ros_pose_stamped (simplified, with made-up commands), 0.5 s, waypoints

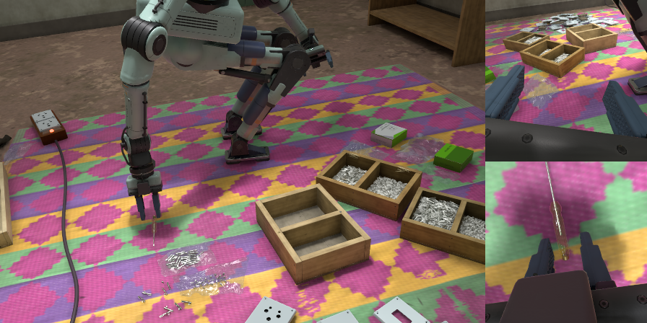R -332 -398 39, 1 -26 -97, -100 -4 0, 34. L 309 117 236, -10 -98 -14, -96 14 -26, 94. Camera -115 -1442 829, 6 85 -53, 99 -12 -8
right_pose: {position: {x: -0.3323, y: -0.3979, z: 0.0387}, orientation: {x: 0.714, y: -0.688, z: 0.093, w: 0.092}}
right_gripper: {position: 0.0343}
left_pose: {position: {x: 0.3086, y: 0.1173, z: 0.2360}, orientation: {x: 0.427, y: -0.624, z: 0.500, w: 0.422}}
left_gripper: {position: 0.0940}

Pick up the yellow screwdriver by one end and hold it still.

right_pose: {position: {x: -0.3260, y: -0.3983, z: 0.0266}, orientation: {x: 0.717, y: -0.685, z: 0.093, w: 0.092}}
left_pose: {position: {x: 0.3091, y: 0.1174, z: 0.2370}, orientation: {x: 0.427, y: -0.624, z: 0.500, w: 0.422}}
